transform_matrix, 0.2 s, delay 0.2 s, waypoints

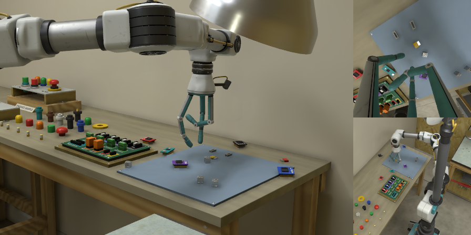R 573 -407 49, -2 0 -100, -83 -55 2, 55, tips 0 -31 200, -38 -22 123, -23 14 200. Base. Camera -448 -1244 418, 72 66 -22, 67 -74 2
matrix: 0.554 -0.832 -0.021 0.573 -0.832 -0.554 0.003 -0.407 -0.014 0.016 -1.000 0.049; gripper: 0.055; thumb: 0.000 -0.031 0.200; index: -0.038 -0.022 0.123; middle: -0.023 0.014 0.200
base: 0.000 0.000 0.000

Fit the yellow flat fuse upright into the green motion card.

matrix: 0.593 -0.805 -0.001 0.603 -0.805 -0.593 0.003 -0.445 -0.003 -0.001 -1.000 0.041; middle: -0.024 0.014 0.200
